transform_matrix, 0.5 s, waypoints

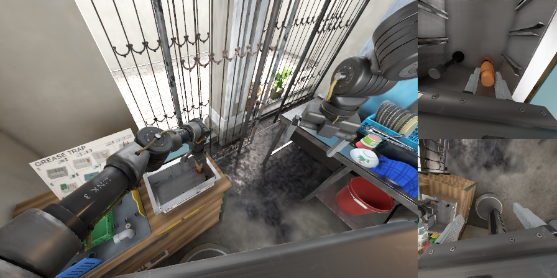R 354 -350 462, 0 0 -100, -58 -81 0, 110. L 571 -19 95, 0 0 -100, 92 38 0, 31. Base. Camera 121 -10 799, 66 -10 -74, -15 -99 0
right matrix: 0.813 -0.583 0.001 0.354 -0.583 -0.813 0.000 -0.350 0.001 0.000 -1.000 0.462; gripper: 0.110
left matrix: -0.382 0.924 0.003 0.571 0.924 0.382 0.001 -0.019 0.000 0.004 -1.000 0.095; gripper: 0.031
base: 0.000 0.000 0.000

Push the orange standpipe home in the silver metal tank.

right matrix: 0.813 -0.583 -0.003 0.359 -0.583 -0.813 0.001 -0.351 -0.003 0.001 -1.000 0.461
left matrix: -0.373 0.928 0.003 0.571 0.928 0.373 -0.004 -0.021 -0.005 0.001 -1.000 0.081; gripper: 0.000
